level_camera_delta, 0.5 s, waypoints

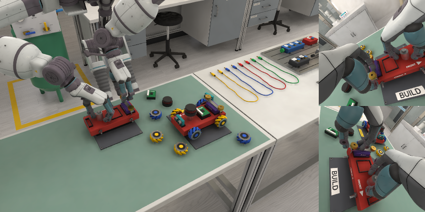R -258 705 782, -1 100 0, 98 1 -17, 36, tips 22 30 153, 34 87 154, 9 87 154. L -169 673 881, 2 100 -4, -61 5 79, 35, tips 22 -30 153, 34 -85 155, 9 -85 154. Base. Camera 780, -1 64 77, 100 1 0

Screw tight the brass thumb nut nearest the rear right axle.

R499512501500501500505t501498501i501505502m500500501 L500501498500500500482t500497500i499511500m500511500 B500500500
